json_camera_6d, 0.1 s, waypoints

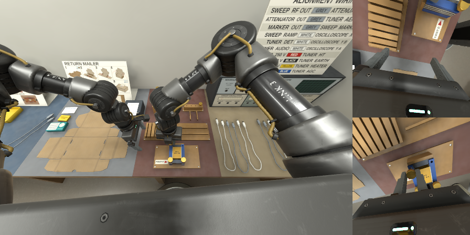R -29 125 596, 2 59 81, 100 6 -7, 24. L -178 103 599, 21 57 79, 0 81 -59, 110. Base. Head -4 54. Camera 669, 0 -59 -81
{"right": {"position": [-0.029, 0.125, 0.596], "rotation": [0.092, -0.803, 0.589, 0.996, 0.063, -0.070], "gripper": 0.024}, "left": {"position": [-0.178, 0.103, 0.599], "rotation": [0.978, -0.122, -0.170, -0.001, 0.810, -0.586], "gripper": 0.110}, "base": [0.000, 0.000, 0.000], "head": [-0.077, 0.944]}

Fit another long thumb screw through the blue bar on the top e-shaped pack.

{"right": {"position": [-0.030, 0.129, 0.601], "rotation": [-0.085, -0.806, 0.586, 0.996, -0.081, 0.033], "gripper": 0.013}, "left": {"position": [-0.177, 0.103, 0.599], "rotation": [0.977, -0.116, -0.181, -0.011, 0.813, -0.582], "gripper": 0.110}, "base": [0.000, 0.000, 0.000], "head": [-0.083, 0.941]}
